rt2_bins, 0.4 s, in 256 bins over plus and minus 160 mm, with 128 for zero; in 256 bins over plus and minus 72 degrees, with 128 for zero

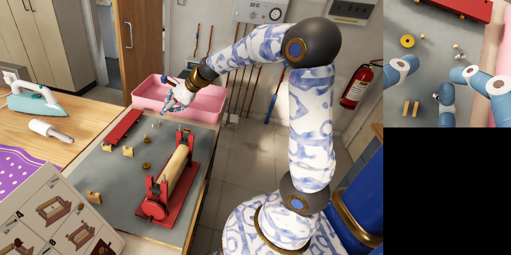R 400 -415 163, 52 -31 -80, -51 -86 0, 27, tips 0 -41 146, 10 6 147, -10 6 146. Base. Camera 390 320 621, -9 -80 -60, -100 6 8

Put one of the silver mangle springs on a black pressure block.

0 134 79 82 127 126 127 207 128 128 128 128 128 128 128 128 128 128 128 128
